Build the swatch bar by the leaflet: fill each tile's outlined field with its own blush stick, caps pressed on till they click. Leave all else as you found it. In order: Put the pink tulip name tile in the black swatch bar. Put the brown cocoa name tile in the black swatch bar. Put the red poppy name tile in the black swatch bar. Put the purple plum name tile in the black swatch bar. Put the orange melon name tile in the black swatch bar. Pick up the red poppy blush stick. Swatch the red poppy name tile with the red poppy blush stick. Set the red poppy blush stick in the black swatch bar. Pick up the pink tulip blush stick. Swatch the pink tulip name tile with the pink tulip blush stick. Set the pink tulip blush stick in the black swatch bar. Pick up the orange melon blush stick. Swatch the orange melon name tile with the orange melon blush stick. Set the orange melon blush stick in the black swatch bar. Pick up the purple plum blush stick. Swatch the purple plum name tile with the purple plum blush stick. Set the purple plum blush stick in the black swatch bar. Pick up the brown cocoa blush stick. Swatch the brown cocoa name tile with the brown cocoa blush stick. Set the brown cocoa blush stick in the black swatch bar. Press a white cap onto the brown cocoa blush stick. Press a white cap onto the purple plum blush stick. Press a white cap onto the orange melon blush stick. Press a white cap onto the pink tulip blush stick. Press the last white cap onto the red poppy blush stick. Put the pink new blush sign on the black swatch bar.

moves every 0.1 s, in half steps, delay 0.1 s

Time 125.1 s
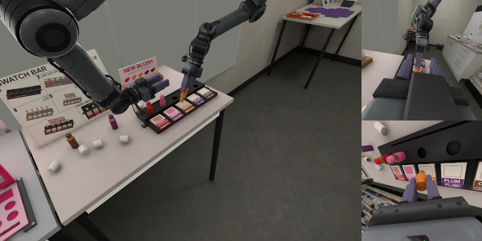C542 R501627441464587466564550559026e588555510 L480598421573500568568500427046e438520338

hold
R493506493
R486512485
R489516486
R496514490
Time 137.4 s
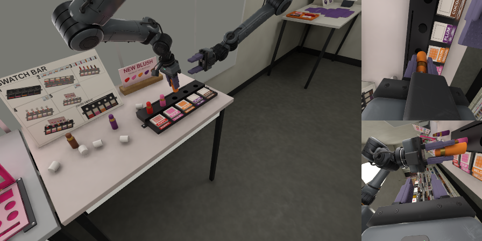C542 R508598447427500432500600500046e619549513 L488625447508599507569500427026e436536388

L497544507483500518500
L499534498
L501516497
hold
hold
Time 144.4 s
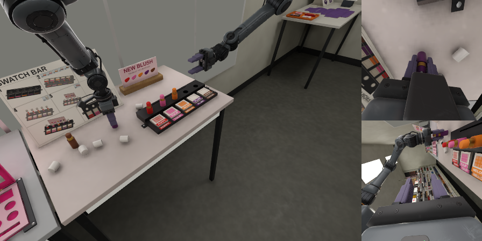C542 R508598447427500432500600500046e619549513 L419637404500600501540500408027e427512354

R507508507 L541412519510496479500
R508510509 L561408525514494470500
R512510511 L577408531518490462500
R513510513 L589414538522490457500
R514512515 L596422543526490452500
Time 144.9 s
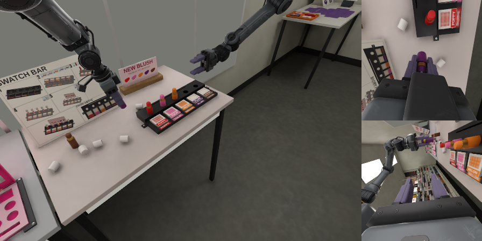C542 R511601450427500432500600500046e620548513 L437612412528595516547501412027e428501343

R514514515 L607438548530488447500
R514514515 L615456554534486442500
R513512513 L620472554536486441500
R512510511 L618484555539486442500
R510508508 L617496553543486444500e506556520
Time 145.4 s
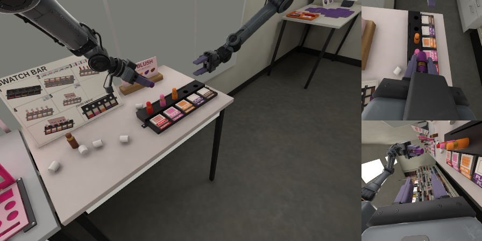C542 R515604454427500432500600500046e621547514 L468601426566559547558500418027e431504340

R507506507 L614506553542484447500e511578531
R506506506 L609514551541484450500
R503504505 L605520549537486455500
R502502503 L594516551529490467500
L581512553518494479500
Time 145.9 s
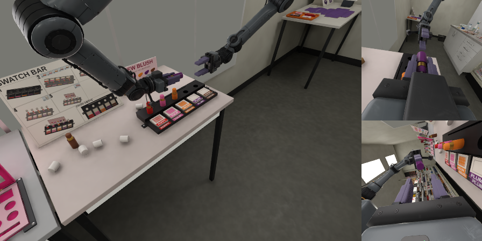C542 R516605455427500432500600500046e622547514 L498604440574507567567500426027e438530350

L558506546510496489500
L539502532
L517502515
L505502504
hold
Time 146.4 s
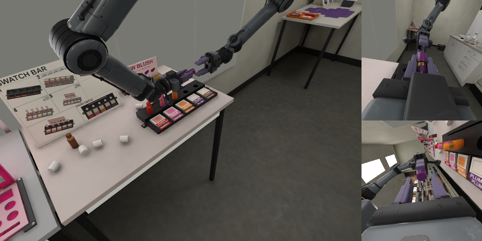C542 R516605455427500432500600500046e622547514 L507605447573500568568500427027e442538354

hold
R485500484498500501500
R469498470
R462498463
R466498469
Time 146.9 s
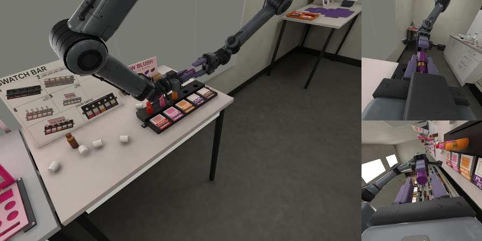C542 R510605449427499432500600499046e618550512 L507605447573500568568499427027e442538354

R482500483
R494500494
hold
R500500500500500500460
R500500500500500500460
R501500502500500500460
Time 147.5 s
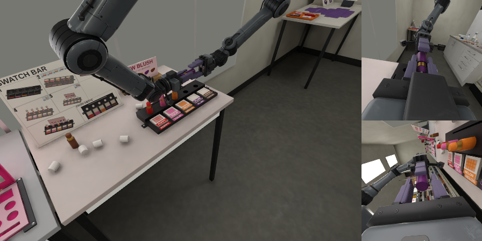C542 R508605448427499432500600500046e616551511 L507605447573500568568500427027e442538354

hold
R500500500500500500462
hold
L500500500
hold
hold
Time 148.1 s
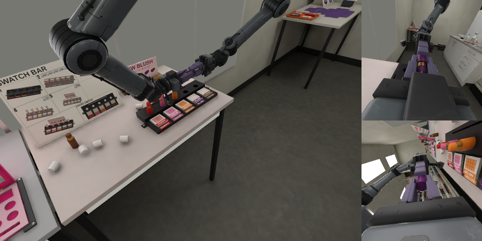C542 R508605448427499432500600500026e616551511 L507605447573500568568500427027e442538354

hold
hold
L500500500500500500520
hold
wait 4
L494500494
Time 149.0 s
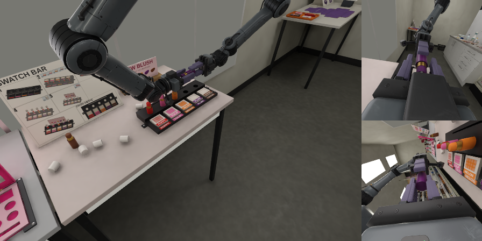C542 R508605448427499432500600500026e616551511 L507605447573500568568500427047e442538354

L481500481
R500504500504500495500 L464500466
R502510503511500488500 L451500453
R506516506522500479500 L454500454
R510526508532500468500e509472532 L465502463
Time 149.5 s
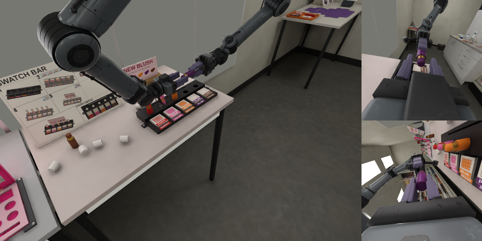C542 R508607448427513433509599509026e618549513 L497605438573500568568500427047e440532349

R514532510538500459500 L479502478
R514534515542500454500
R519534514544498453500
R519534514545498452500
R518534517545500455500
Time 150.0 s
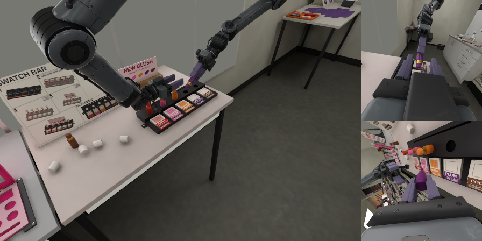C542 R513617452445565448548576544026e614544520 L495605435573500568568500427047e440531348

R518538517540500458500
R513542513530500469500
R505542508518500484500
R502532503507500493500
R502514499 L500500500
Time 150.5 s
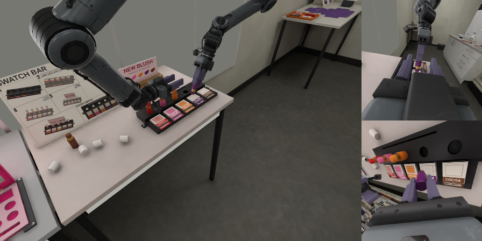C542 R516627455463587466563550559026e604548520 L495605435573500568568500427047e440531348

hold
hold
R500500500
R495504496
R488508489
R486512485
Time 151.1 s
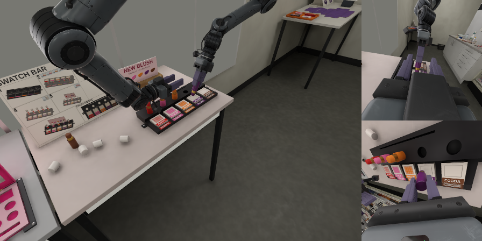C542 R515628454463587466563550559026e602549519 L495605435573500568568500427047e440531348

R489516490
R499514491
R510506489
R523500499
R538502526
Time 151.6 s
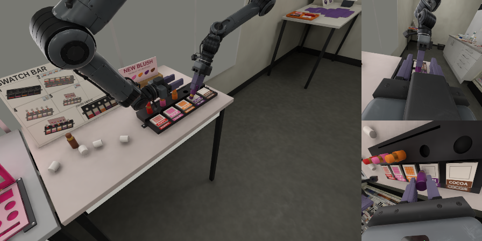C542 R515630451463587466563550559026e603550517 L494605435573500568568500427047e440531348

R533502536
R509502530
R487502520
R480502517
R475502502
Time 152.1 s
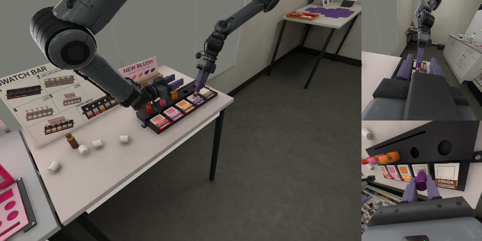C542 R518631458463586466563550559026e606547520 L494605435573500568568500427047e440531348

R462502477
R466502465
R491502470
R513502480
R520500483
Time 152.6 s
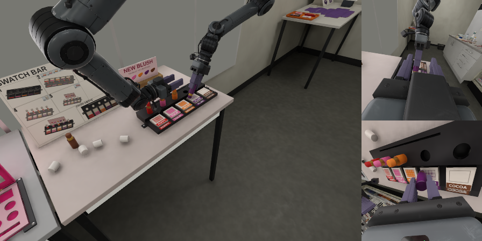C542 R513631452463586466563550559026e601550517 L495605435573500568568500427047e440531348

R525500498
R537502524
R533502536
R508502528
R486502519
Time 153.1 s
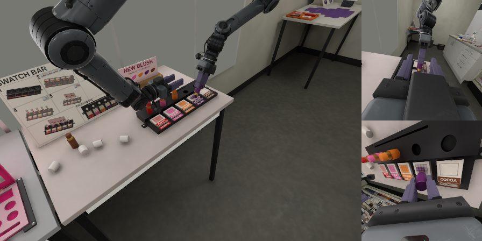C542 R520631456463586466563551559026e607547520 L495605435573500568568500427047e440531348

R480502517
R476502503
R462502477
R466502465
R491502470
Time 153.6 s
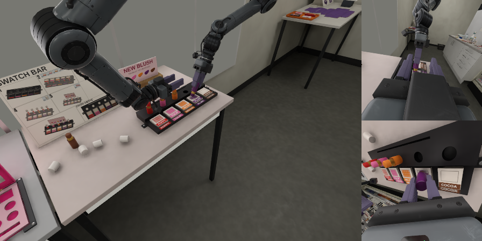C542 R513631455463586466563550559026e601550518 L495605435573500568568500427047e440531348

R511502481
R519500481
R526500495
R536502522
R531502537
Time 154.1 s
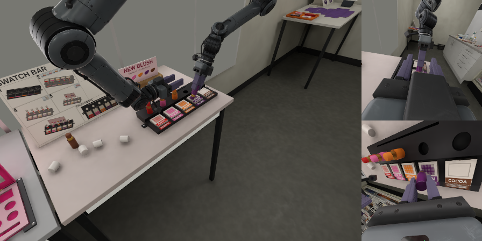C542 R517631452463586466563550559026e606549518 L494605435573500568568500427047e440531348

R508502531
R487502520
R480502517
R475502502
R462502477e457516489
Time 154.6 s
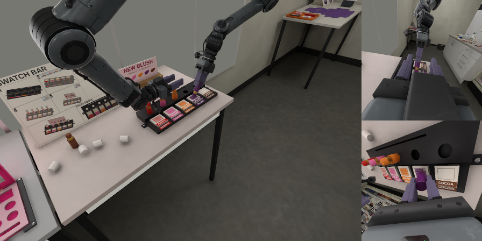C542 R517631459463586466563550559026e605547520 L495605435573500568568500427047e440531348

R466502465
R489502469
R512502478
R520500483
R525500498
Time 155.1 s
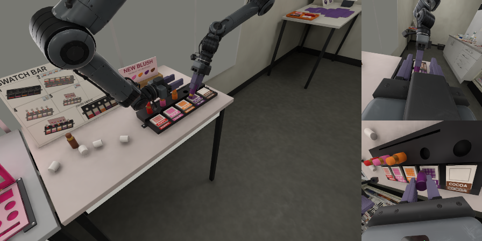C542 R514631451463587466563550559026e601550517 L495605435573500568568500427047e440531348

R536502522
R532502534
R508502528
R487502520
R480502517
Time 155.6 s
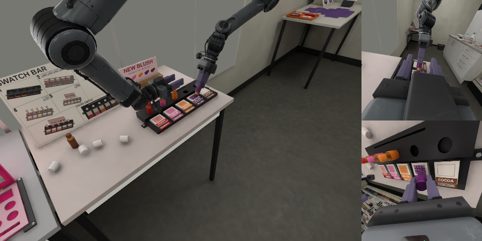C542 R519631457463586466563550559026e606546520 L495605435573500568568500427047e440531348

R474502505
R460502478
R465502463
R489502469
R509500485
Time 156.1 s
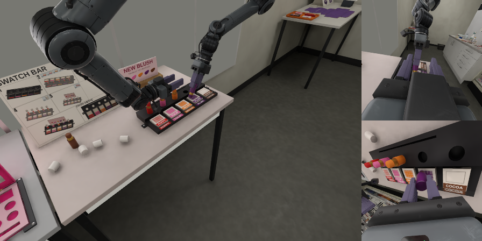C542 R512631453463587466563550559026e600550518 L494605435573500568568500427047e440531348

hold
R501492497
R499476498
R503458505
R509442511
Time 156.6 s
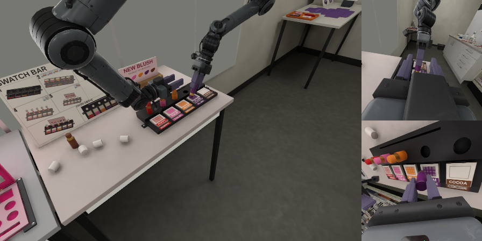C542 R514627452463587466563550559026e601548519 L495605435573500568568500427047e440531348

R512442511
R509456511
R506474506
R503490501
R500498500
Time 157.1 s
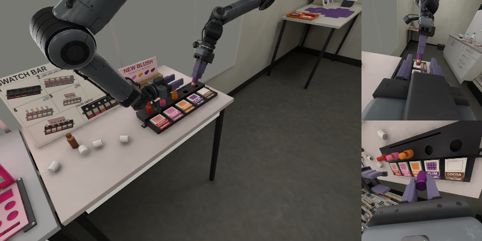C542 R516615455463587466563550559026e603545523 L495605435573500568568500427047e440531348

hold
hold
R497498495489500509500
R491494489478500521500
R486488485467500533500
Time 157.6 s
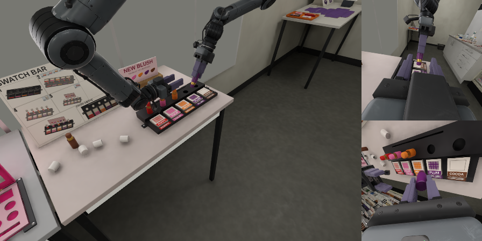C542 R515615454457581459559559555026e608544523 L494605435573500568568500427047e440531348

R479480482456500547500
R478476483451500553500
R480474484449502554500
R481474486449502554500
R485476488454500551500
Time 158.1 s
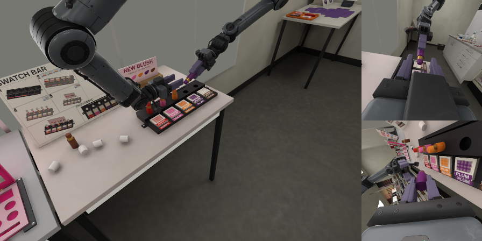C542 R509608449430528434521596519026e618546516 L495605435573500568568500427047e440531348

R492480491464500540500
R496486493476500525500
R498494497487500513500
hold
hold
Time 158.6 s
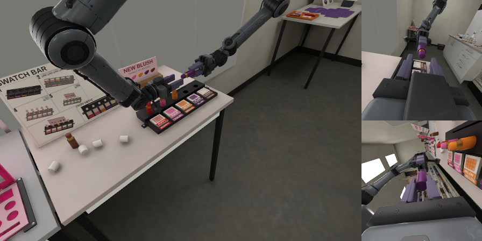C542 R508605447427499431499600499026e616551511 L495605435573500568568500427047e440531348

hold
L514498515500502500500
L530498528
L542500540501502502500e501518528
L547500541
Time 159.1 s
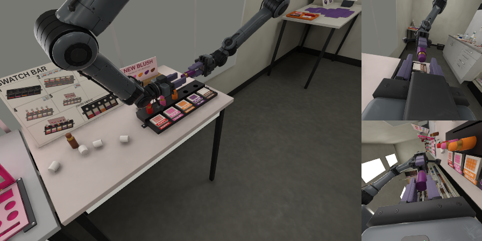C542 R508605447427499431499600499026e615551511 L500605440574500567567500426047e440533351

L539498539500502500500
L531500530
L517500515
L507500503
hold
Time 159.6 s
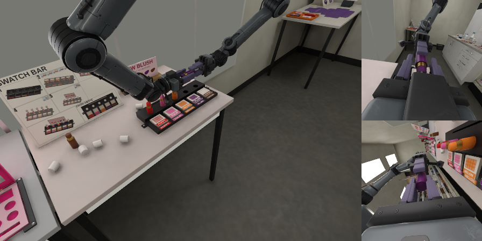C542 R508605447427499431499600499026e615551511 L508605447575500566566500425047e442537355

L498500501500500500460
L498500501500500500460
L500500500500500500460
hold
hold
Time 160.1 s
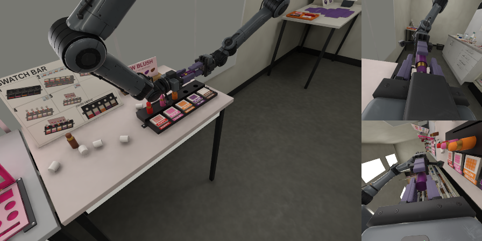C542 R508605447427499431499600499026e615551511 L508605447575500566566500425040e442537355

L500500500500500500461
hold
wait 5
R498500501500500500520
hold
hold
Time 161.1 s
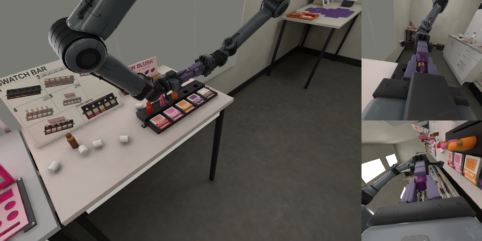C542 R508605447427499431499600499026e616551511 L507605447574500567567500426027e442537355

hold
hold
hold
R509500506
R522500519
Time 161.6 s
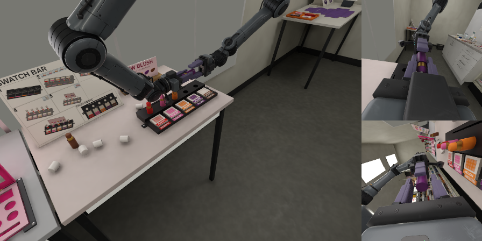C542 R508605448427499431499600499046e616551511 L507605447575500566566500425027e442537355

R540500536 L490498504496500505500
R555500553 L472498508488500515500
R553500554 L450496515477500524500
R540500541 L431496523466500536500
R524500523 L426498526460500545500
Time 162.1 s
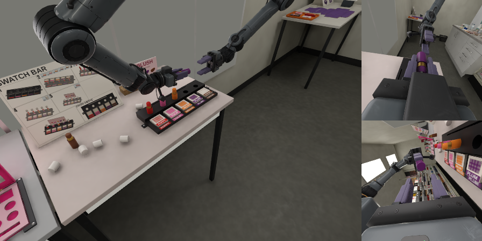C542 R522605461427499432500600500046e624544516 L495605451571531563567500426027e435527354

R509500511 L436500527455500548500
L455504526453500549500
R500500500 L470508524454502551500
L491518523454502551500e476498589
L510528522451500550500e484516627
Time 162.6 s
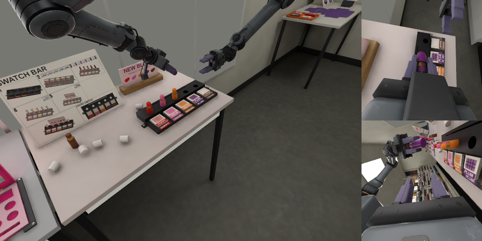C542 R522605461427499431499600499046e625543516 L486607457547578541566500425027e427519366

L530542521453500549500
L548554519458500546500
L558562517463500543500
L559570514467500538500
L553572509473500529500
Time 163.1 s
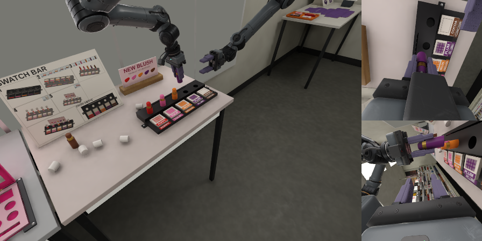C542 R522605461427499431499600499046e625543516 L498622462508599507567500425027e438532410

L534560505484500515500
L514542500494500506500
L503522498498500501500
hold
hold
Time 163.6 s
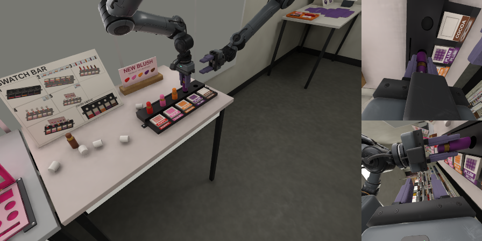C542 R523605461427499431499600499046e625543516 L502632462500600500567500425027e448537419

hold
L503506501
L504512502
L503520501
L500526500
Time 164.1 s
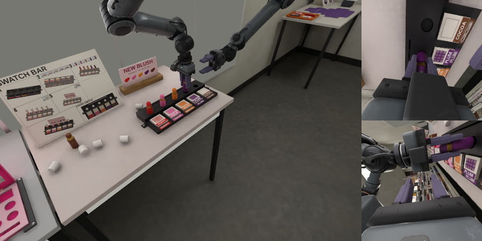C542 R523605461427499431499600499046e625543516 L503634463500600500567500425027e449538419

L502528499
L503528501
L500516500
hold
hold
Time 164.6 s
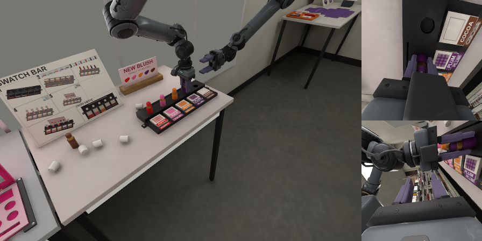C542 R522605461427499431499600499046e625543516 L503639462500600500566500425027e450540418

L500504500500500500519
hold
hold
hold
hold
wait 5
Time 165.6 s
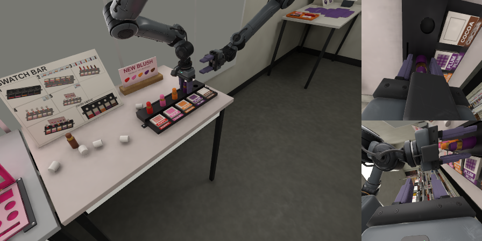C542 R522605461427499431499600499046e625543516 L503640462500600500567500425046e450540418

L500478500
L500452500
L491430496
L480420487500500500503e459444514
L451438465e439422501
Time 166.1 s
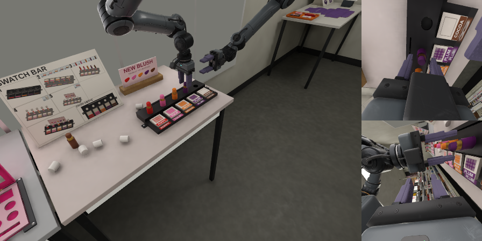C542 R523605461427499431499600499046e625543516 L501625461501600501566500425046e444533419

L421464444498498501500e430436454
L407486429e434458416
L406496427e443466399
L405498430e454472387
L404500431
